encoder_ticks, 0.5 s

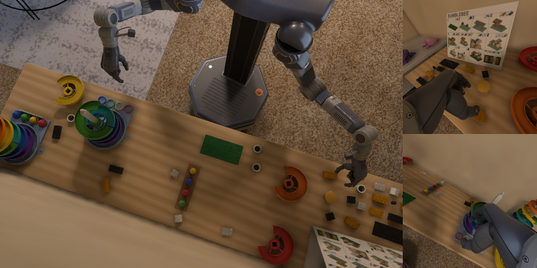R joints 82 54 -52 107 78 -90 -1, 432 -332 998, 2 27 -96, 97 23 9, 28, tips 15 17 124, 15 77 125, 6 44 74, -10 40 66, -22 39 59. L joints 92 39 -28 74 41 -71 6, 337 681 852, 36 -21 -91, -49 -87 0, 33, tips 15 -14 125, 15 -80 126, 7 -44 74, -10 -40 66, -21 -39 60. Torso joints 547. Base. Camera 732 209 2250, -19 -11 -98, -49 87 0
2978,2662,1458,3267,2931,1019,2034,28,15,17,124,15,77,125,6,44,74,-10,40,66,-22,39,59,3098,2490,1725,2890,2509,1239,2112,33,15,-14,125,15,-80,126,7,-44,74,-10,-40,66,-21,-39,60,547,0,0,2048

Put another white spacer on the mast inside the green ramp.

2978,2663,1458,3266,2932,1019,2033,28,16,17,124,15,76,125,6,44,74,-10,40,66,-22,39,59,3051,2557,1786,2668,2420,1416,2239,33,15,-14,125,15,-80,126,7,-44,74,-10,-40,66,-21,-39,59,547,0,0,2048
